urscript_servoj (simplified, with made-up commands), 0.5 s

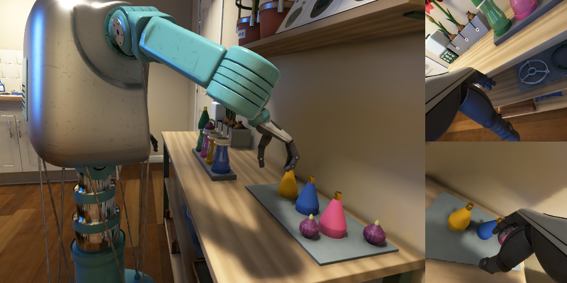R joints 18 71 -33 128 26 -90 95, 395 -404 143, 0 0 -100, 67 -74 0, 57, tips 15 11 124, 21 82 126, 4 83 125. L joints -25 47 -12 127 6 -52 44, 311 302 17, 0 0 -100, -100 0 0, 96, tips 15 12 123, 21 -106 124, 4 -106 125. Torso joints 333. Base. Camera -186 -795 368, 63 74 -24, 77 -64 5
right: servoj([0.3178, 1.2437, -0.5760, 2.2409, 0.4618, -1.5651, 1.6662])
right: rq_move(104)
right: set_thumb([0.015, 0.011, 0.124])
right: set_index([0.021, 0.082, 0.126])
right: set_middle([0.004, 0.083, 0.125])
left: servoj([-0.4378, 0.8188, -0.2033, 2.2218, 0.0999, -0.9109, 0.7737])
left: rq_move(0)
left: set_thumb([0.015, 0.012, 0.123])
left: set_index([0.021, -0.106, 0.124])
left: set_middle([0.004, -0.106, 0.125])
set_torso([0.333])
set_base([0.000, 0.000, 0.0000])

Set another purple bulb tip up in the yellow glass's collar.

right: servoj([0.0683, 1.5290, -0.5381, 2.0450, 0.5502, -1.2318, 1.9240])
right: set_thumb([0.015, 0.011, 0.125])
right: set_index([0.021, 0.083, 0.126])
right: set_middle([0.004, 0.082, 0.125])
left: servoj([-0.4375, 0.8185, -0.2034, 2.2224, 0.0995, -0.9125, 0.7736])
